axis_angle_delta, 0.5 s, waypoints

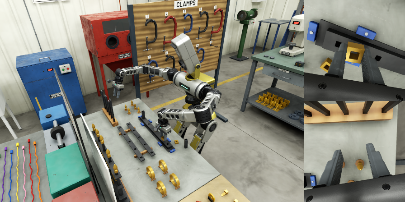R 495 -436 187, 30 0 -95, 15 -99 5, 40. L 388 122 73, 0 0 -100, 13 -99 0, 25. Base. Camera 955 956 1019, -43 -73 -53, -85 53 -4

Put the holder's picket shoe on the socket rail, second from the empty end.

right position: 1.9 -3.3 0.0; rotation: 0.27 -0.21 -0.94 10.1
left position: -1.8 -6.4 -0.6; rotation: 0.00 -0.03 -1.00 8.6; gripper: 0.0
base: 0.0 0.0 0.0
